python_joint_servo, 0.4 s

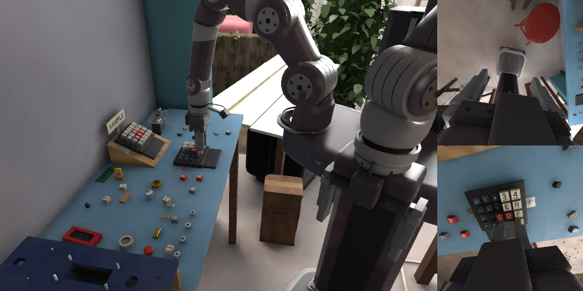R joints 83 36 23 108 1 13 -27, 104 -529 45, 0 0 -100, -84 -54 -1, 22. L joints -26 1 18 117 0 45 26, 332 56 250, 0 0 -100, 0 -100 0, 94. Torso joints 741. Base. Camera 690 123 585, -61 -59 -53, -69 72 -1
right.servo_j([1.447, 0.623, 0.407, 1.882, 0.024, 0.232, -0.466])
right.gripper.move(0.022)
left.servo_j([-0.452, 0.020, 0.307, 2.036, 0.000, 0.780, 0.452])
left.gripper.move(0.094)
torso.move(0.741)
base.move(0.000, 0.000, 0.000)

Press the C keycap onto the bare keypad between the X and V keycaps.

right.servo_j([1.446, 0.608, 0.401, 1.889, 0.021, 0.245, -0.463])
right.gripper.move(0.028)
left.servo_j([-0.452, 0.020, 0.306, 2.036, 0.000, 0.780, 0.452])
